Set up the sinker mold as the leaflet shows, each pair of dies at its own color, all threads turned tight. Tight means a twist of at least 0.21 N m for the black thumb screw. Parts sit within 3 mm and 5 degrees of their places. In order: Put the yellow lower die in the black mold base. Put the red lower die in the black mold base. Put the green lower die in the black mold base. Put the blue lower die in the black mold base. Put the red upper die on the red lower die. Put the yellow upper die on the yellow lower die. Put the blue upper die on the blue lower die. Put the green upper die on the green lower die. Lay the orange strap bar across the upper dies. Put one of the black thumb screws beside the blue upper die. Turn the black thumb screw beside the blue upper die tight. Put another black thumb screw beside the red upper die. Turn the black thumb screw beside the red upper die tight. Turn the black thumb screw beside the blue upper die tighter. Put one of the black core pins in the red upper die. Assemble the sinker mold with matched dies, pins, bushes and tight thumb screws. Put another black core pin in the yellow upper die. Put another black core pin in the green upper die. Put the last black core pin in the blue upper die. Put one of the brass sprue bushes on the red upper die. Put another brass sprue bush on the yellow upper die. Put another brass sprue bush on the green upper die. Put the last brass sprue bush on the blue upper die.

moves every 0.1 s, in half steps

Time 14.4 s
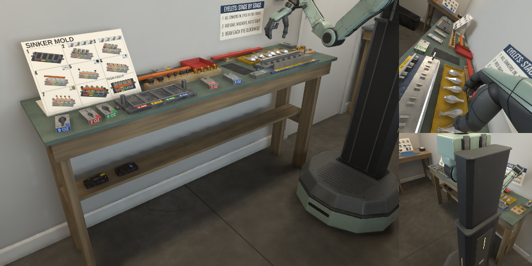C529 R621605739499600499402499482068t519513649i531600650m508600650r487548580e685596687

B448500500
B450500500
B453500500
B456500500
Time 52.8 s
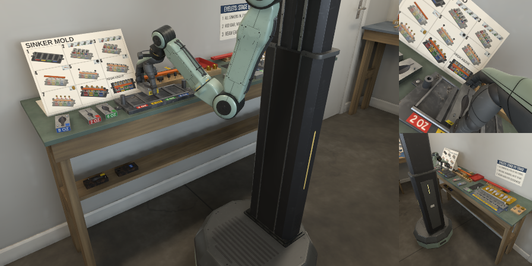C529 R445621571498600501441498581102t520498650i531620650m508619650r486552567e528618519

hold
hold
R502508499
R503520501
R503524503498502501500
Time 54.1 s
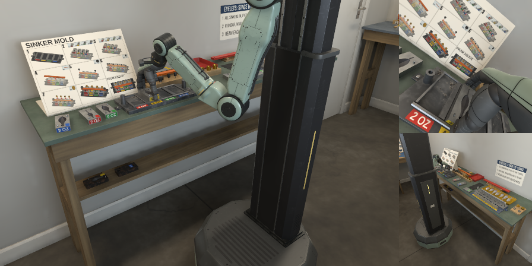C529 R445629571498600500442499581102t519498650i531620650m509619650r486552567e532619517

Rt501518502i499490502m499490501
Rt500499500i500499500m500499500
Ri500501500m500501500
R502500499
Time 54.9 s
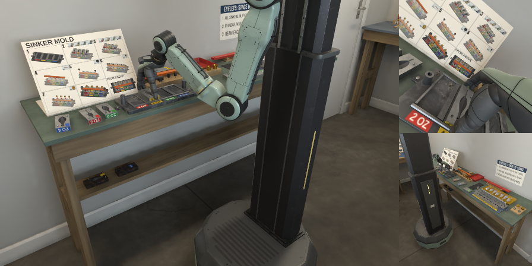C529 R445625571498600500442499581110t519493649i531621650m509624650r486552568e531619518

R469454475m500504500r500499506
R444466453500498500500i500504499m500501500r500499506
R426484439r501499506
R418498434r501498505
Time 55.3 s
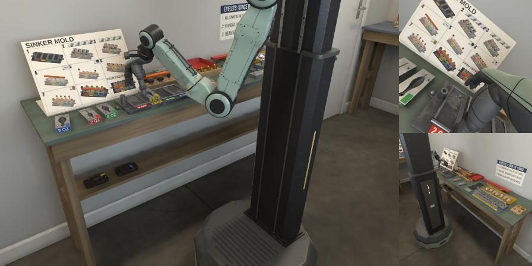C529 R434619563498600500441499581115t519488647i531624650m509626650r486550575e520616518

R416504430502498499500r501498504
R417506432
R417506432r500500502
R417504432
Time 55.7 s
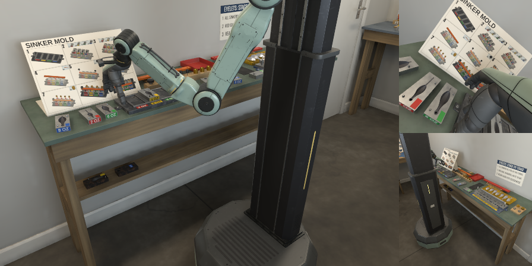C529 R416620547499600501441498581115t519488647i531625649m509626650r487548579e508612514

R417504432500498500500
R420506433
R433504444
R447502456
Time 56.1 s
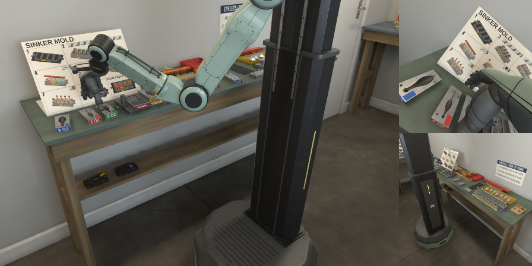C529 R397622532500600501440499580115t519488647i531625649m509626650r487549580e496606509

R465502472
R479502483
R490500492
R497500497
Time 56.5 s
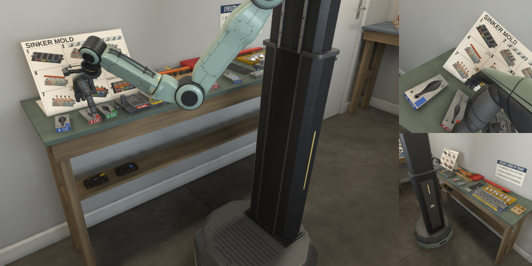C529 R393622528499600501440499580115t519488647i531625649m509626650r487549580e492603507

R500500500500498500500
hold
hold
hold
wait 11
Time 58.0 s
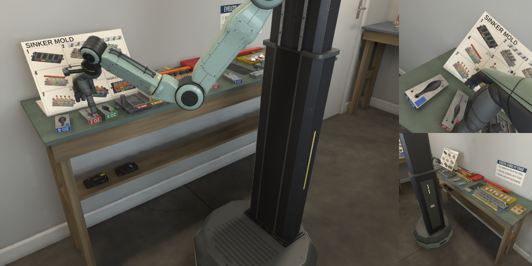C529 R393622528499600501440499580115t519488647i531625649m509626650r487549580e492603507

R502520504
R504538505500498500500
R503542503
R501536502
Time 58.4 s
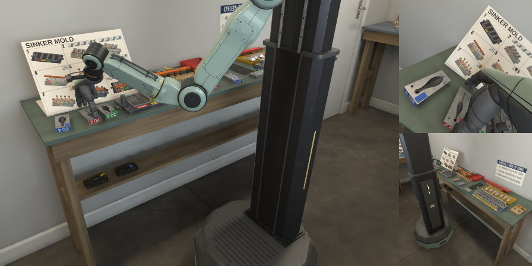C529 R393628529499600501439499579115t519488647i531625649m509626650r487549580e495605507

R500526500
R502516499
hold
R500502500
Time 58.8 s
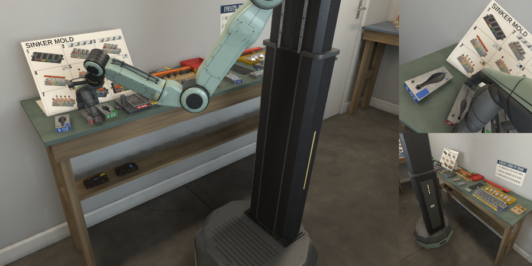C529 R393632529499600501439499579115t519488647i531625649m509626650r487549580e496606507

hold
hold
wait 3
R498498501
hold
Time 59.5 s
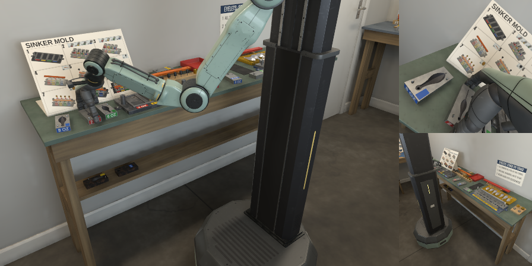C529 R393632529499600501439499579115t519488647i531625649m509626650r487549580e496606507

R500500500
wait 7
Rt500507502i500496501m500498500
Rt500511502i500493501m500494500
Rt500513501i500490500m500491500
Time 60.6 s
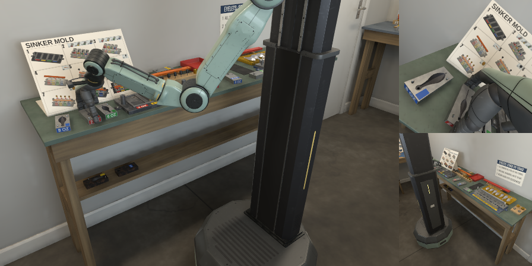C529 R393632529499600501439499579114t519491648i531622650m508625650r487549580e496606507

Rt500511500i500493500m500489500
Rt500498500i499502500m500489500
Rt500509502i499496501m500497500r500500499
Rt500524502i499488502m500492500r500500496
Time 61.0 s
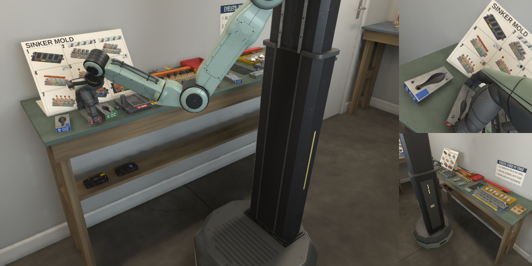C529 R393633529499600501439499579106t520493648i531619650m508617650r487549580e496606507

Rt501542500i499481502m499487500
Rt501541500i499481502m499483500r500500496
Rt502540499i499480502m499481500r500500497
Rt502539499r500500497
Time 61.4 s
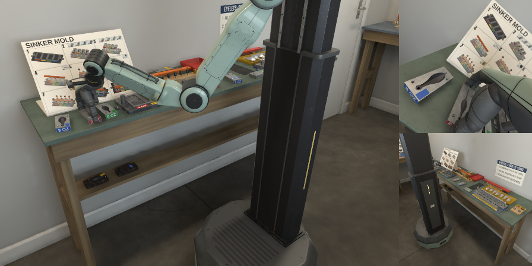C529 R393633529499600501439499579102t519497649i531618650m508618650r487549575e496606507

Rr500500497
Ri499479502r500501497
R500494500
R500474500r500501497
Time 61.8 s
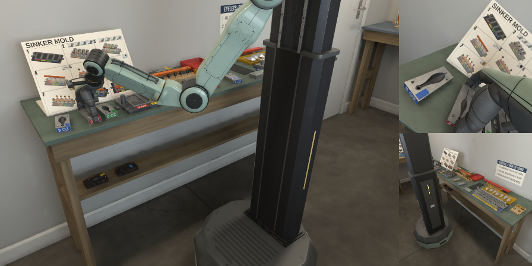C529 R393633529499600501439499579102t519497649i531618650m508618650r487549572e496606507

R504452505
R520440515r500501497
R537436529
R554452546500502500500
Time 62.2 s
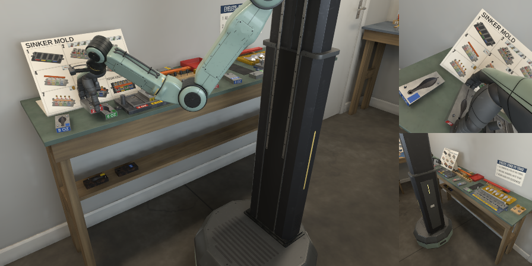C529 R397621533499600501439498579102t519497649i530618650m508618650r487551568e495605509

R566470558
R572482562
R572484562499502498500
R572484562
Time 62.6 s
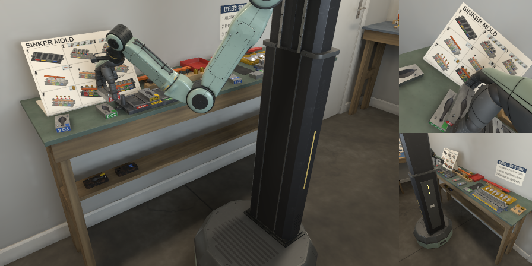C529 R412616546499600501440499580102t519497649i530618650m508618650r487551568e503610514

R572484562502502499500
R572490562
R567500556499502498500
R546518539
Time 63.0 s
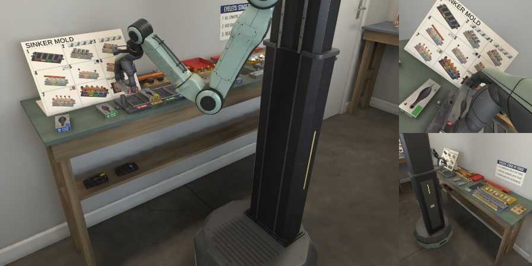C529 R426614558499600501441498581102t519497649i530618650m508618650r487551568e512613519

R524532520
R508528507502502499500
R501518502
R499510498
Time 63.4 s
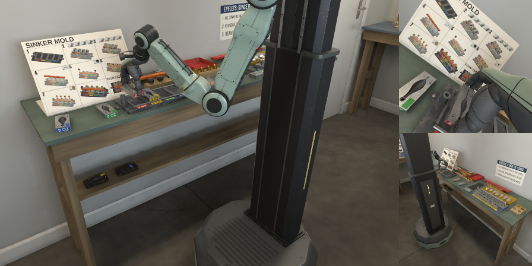C529 R431620562499600501442499581102t519497649i530618650m508618650r487551568e518615518

R502506499
hold
R500498500
hold
hold
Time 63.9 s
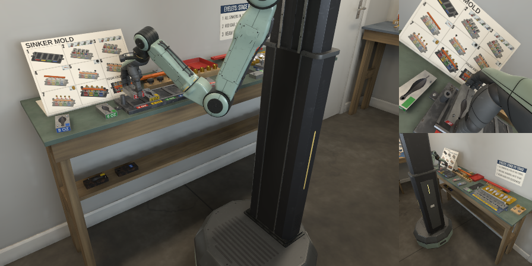C529 R431621562499600501442499581102t519497649i530618650m508618650r487551568e518616518

hold
R499508498
R501520497
R502524499
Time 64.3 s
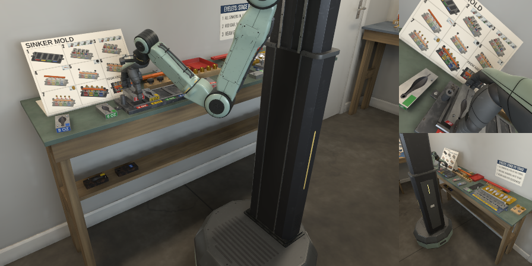C529 R431623562499600501442499581102t519497649i530618650m508618650r487551568e519616518

R500520500498500501500
R502514499
R502510499
R500508500
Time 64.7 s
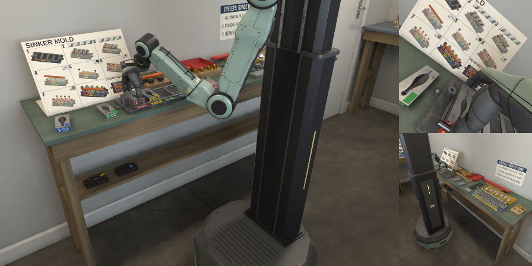C529 R431627562499600500442499581102t519497649i530618650m508618650r487551568e522617517

R500508500
hold
hold
hold
Rt500520501i500490501m500491500
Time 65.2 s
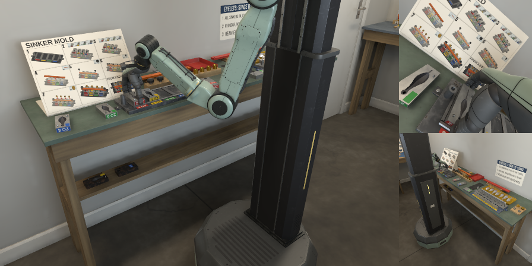C529 R431628562499600500442499581102t519497649i530618650m508618650r487551568e522617517

Rt500499500i500499500m500499500
Ri500501500m500501500
hold
Rt500501500i500501500m500501500
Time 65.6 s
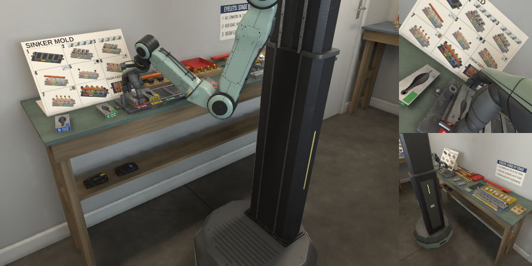C529 R431628562499600500442499581106t519494648i530620650m508620650r487551568e522617517

R500494500i500501500m500501500
R499474498t500497500i500504500m500505500r500500501
R493456494t501492499i500504500m500506500r500498506
R465462472i500504500r500499506
